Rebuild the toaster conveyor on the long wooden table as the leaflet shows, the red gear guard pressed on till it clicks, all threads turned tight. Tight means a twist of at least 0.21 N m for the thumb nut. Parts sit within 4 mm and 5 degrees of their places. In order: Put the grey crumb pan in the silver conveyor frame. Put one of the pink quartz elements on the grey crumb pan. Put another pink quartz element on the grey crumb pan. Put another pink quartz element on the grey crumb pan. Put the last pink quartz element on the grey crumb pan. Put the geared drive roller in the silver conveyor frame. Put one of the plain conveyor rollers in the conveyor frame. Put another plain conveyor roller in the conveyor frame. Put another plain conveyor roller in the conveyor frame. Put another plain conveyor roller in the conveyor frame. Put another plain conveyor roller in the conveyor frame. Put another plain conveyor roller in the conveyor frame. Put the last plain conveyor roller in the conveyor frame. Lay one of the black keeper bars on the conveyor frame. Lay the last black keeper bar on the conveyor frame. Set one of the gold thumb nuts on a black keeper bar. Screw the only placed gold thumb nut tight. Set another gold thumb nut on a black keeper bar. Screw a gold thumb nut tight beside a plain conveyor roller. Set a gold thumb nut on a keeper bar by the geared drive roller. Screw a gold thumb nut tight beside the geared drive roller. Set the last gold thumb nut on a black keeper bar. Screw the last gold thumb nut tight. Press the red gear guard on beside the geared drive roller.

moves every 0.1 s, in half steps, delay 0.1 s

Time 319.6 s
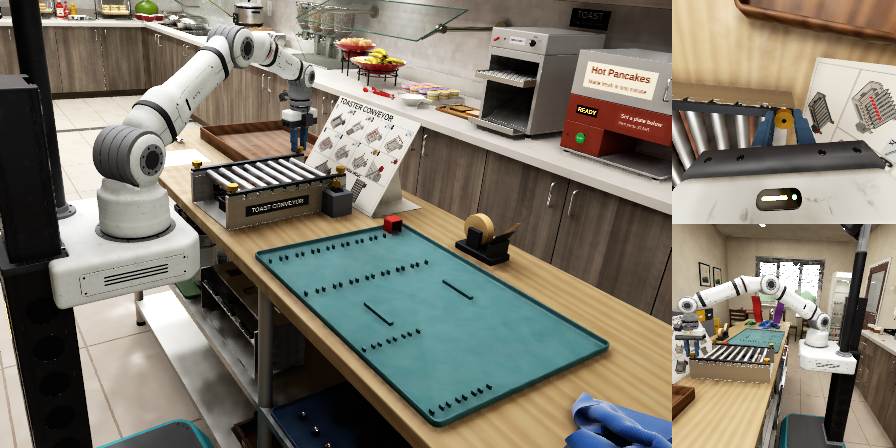C522 R480620697500600501584500555027e442534616

R501500494500630500500
R499500493500630500500
R499500493497630501500
R499500493497630501500
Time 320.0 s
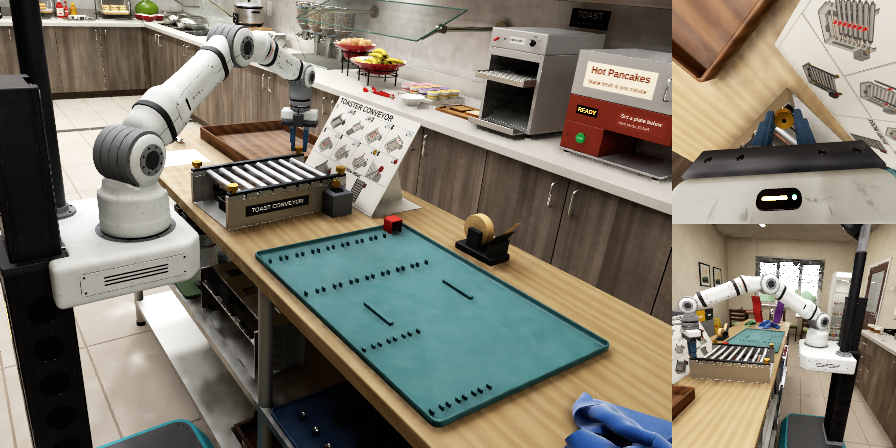C522 R480620697500600501595500469027e442534616

R498500495499630502500
R496500494499630502500
R496500494499630502500
R495500496499630502500
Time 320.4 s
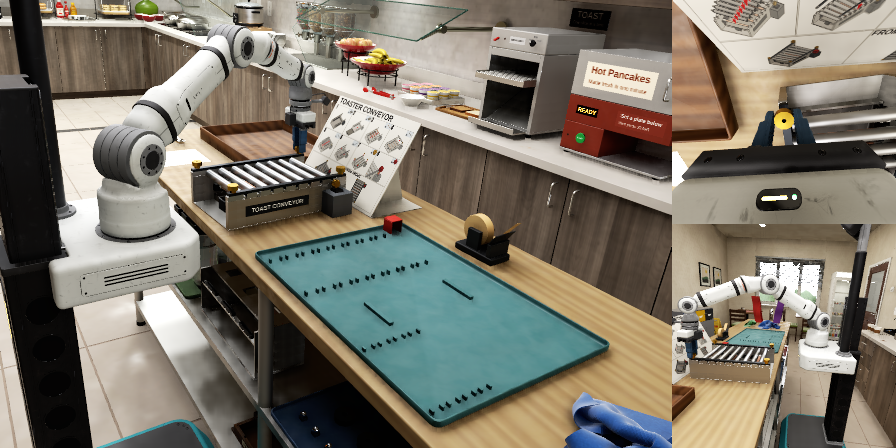C522 R481620697500600501546500411027e442534616

R495500496499630502500
R495500496501630503500
R495500496501630503500
R497500497500630500500
